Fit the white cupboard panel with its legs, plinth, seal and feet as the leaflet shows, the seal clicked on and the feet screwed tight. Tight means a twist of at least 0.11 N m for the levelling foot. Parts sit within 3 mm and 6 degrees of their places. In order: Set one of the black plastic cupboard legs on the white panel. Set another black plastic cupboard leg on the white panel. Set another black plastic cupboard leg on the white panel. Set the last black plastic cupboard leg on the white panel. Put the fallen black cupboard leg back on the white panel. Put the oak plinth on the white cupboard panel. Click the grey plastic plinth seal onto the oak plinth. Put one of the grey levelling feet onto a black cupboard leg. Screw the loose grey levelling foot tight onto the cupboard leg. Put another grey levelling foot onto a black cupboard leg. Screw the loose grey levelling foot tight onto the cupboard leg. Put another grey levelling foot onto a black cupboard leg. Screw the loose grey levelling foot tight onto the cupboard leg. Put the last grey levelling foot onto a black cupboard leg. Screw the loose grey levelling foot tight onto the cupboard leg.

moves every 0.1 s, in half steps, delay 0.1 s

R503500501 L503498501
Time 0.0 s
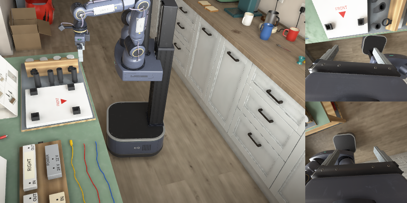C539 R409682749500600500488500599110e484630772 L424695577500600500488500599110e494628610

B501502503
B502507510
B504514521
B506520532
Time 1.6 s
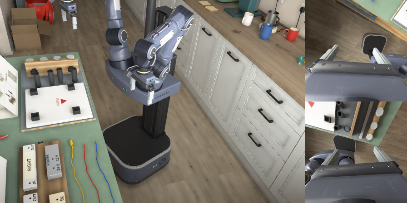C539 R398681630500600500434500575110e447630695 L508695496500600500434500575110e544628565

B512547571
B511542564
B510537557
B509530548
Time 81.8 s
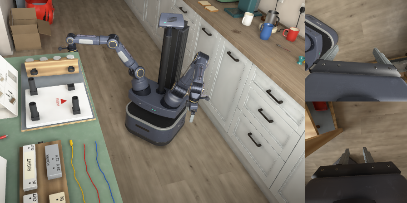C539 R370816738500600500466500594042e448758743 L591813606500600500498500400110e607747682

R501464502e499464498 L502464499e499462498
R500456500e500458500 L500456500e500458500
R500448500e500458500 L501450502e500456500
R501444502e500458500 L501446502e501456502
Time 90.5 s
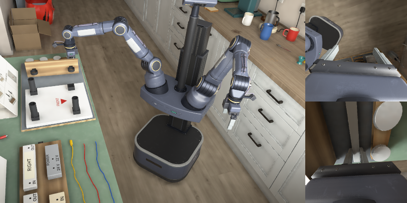C539 R391757645500600500467500594021e468683650 L614737515500600500498500400110e631670591

hold
R502480499
R502464499
R501452502
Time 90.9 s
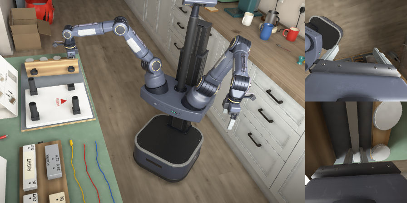C539 R391756645500600500467500594021e468683650 L614737515500600500498500400110e631670591

R501452502
R501456502
R503466501
R503480501
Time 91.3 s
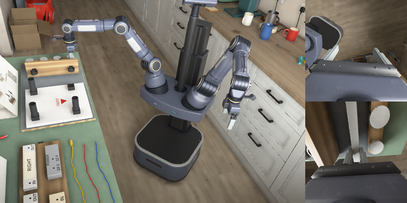C539 R391748645500600500467500594021e469682650 L614737515500600500498500400110e631670591

hold
hold
hold
R506460506
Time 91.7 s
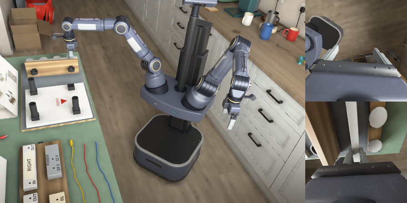C539 R391744645500600500467500594021e469682651 L614737515500600500498500400110e631670591

R516422511
R534402514501494502500
R551412508500488500500
R573432497500478500500
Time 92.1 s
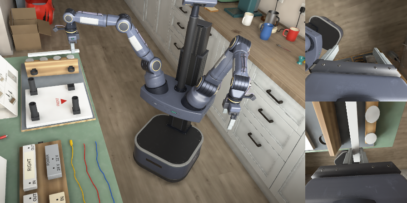C539 R396729647499600500464500593021e473680653 L614737515500600500498500400110e631670591

R589456487500468500500
R587474482500460500500
R574488475499458498500
R560496471499460498500
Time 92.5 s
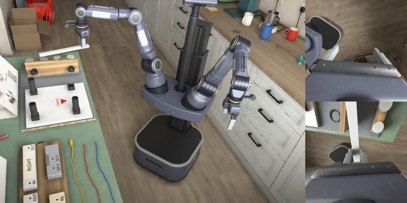C539 R413721644499600500443499582021e487672662 L615737515500600500498500400110e631670591

R553500470500460500500
R546498468500460500500
R543500465500460500500
R540500463500460500500
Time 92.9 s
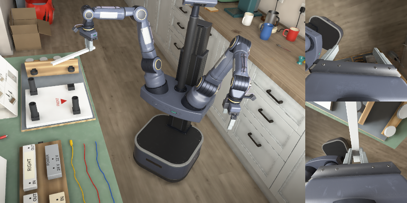C539 R423721637500600500422499563021e493670670 L615737515500600500498500400110e631670591

R538498462500460500500
R537498458499460498500
R535498454499460498500
R535500454498460501500
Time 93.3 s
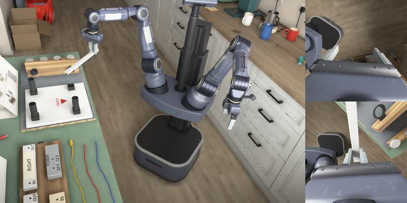C539 R431721629500600501408500538021e495670672 L615737515500600500498500400110e631670591

R536500450498460501500
R536500450498460501500
R537500447500460500500
R539500445500460500500
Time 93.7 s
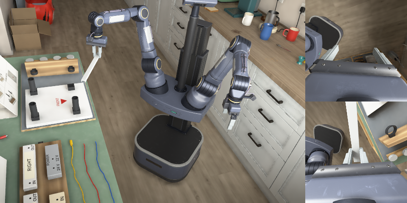C539 R438722618499600500400499510021e495670672 L615737515500600500498500400110e631670591

R543500439499460498500
R549504431499464498500
R556510420498468501500
R557520411498472501500
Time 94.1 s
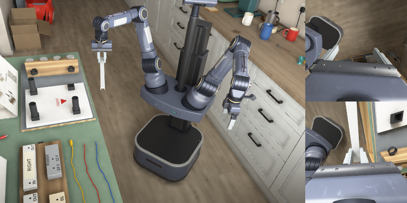C539 R447722605500600501402500482021e493670668 L615737515500600500498500400110e631670591

R554526408498476501500
R553534406499480498500
R554536408499482498500
R547532419498484501500
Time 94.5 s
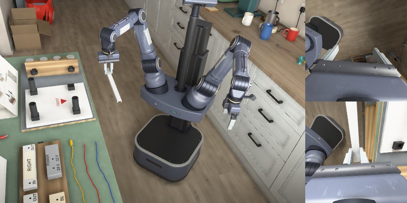C539 R458729585500600501406500466021e491670658 L615737515500600500498500400110e631670591

R535524435498486501500
R520512466
hold
R501498502
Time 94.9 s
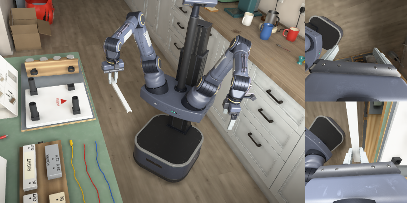C539 R465733574500600500409500459021e490671648 L615737515500600500498500400110e631670591

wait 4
R499498503
hold
R499500503
hold
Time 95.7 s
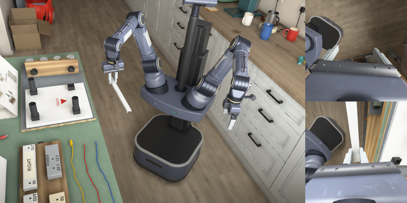C539 R464733574500600500409500459021e490671648 L615737515500600500498500400110e631670591

hold
R501500502 L501500502
R501506502e506506498 L501506502e499508498
R501514502e506514498 L501514502e499516498
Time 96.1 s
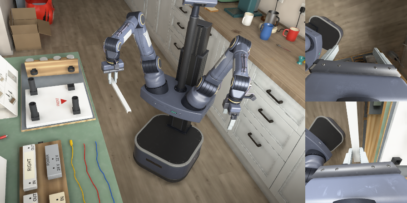C539 R464733574500600500409500459021e490671648 L615737515500600500498500400110e631670591

R501522502e502526499 L501524502e500526500
R501528502e500532500 L501530502e500532500
R501538502e500540500 L501538502e500540500
R501546502e500544500 L501544502e499544498
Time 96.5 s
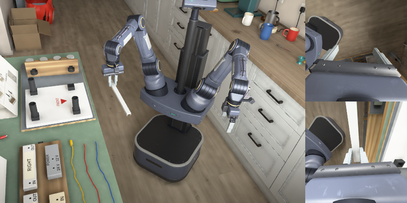C539 R464739574500600500409500459021e490676648 L615743515500600500498500400110e631675591

R501552502e498544501 L501552502e499544498
R501550502e500542500 L499550503e499542498
R501544502e500542500 L501544502e499542498
R501538502e500542500 L501538502e500542500
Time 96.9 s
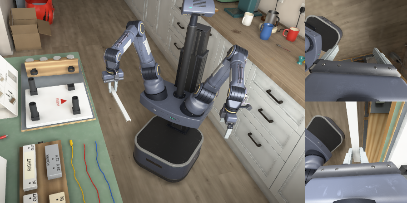C539 R464750574500600500409500459021e490685648 L615753515500600500498500400110e631684591

R501538502e500542500 L501540502e500542500
R501542502e500544500 L501542502e500544500
R501542502e500544500 L501542502e500544500
R501540502e500544500 L501540502e500544500
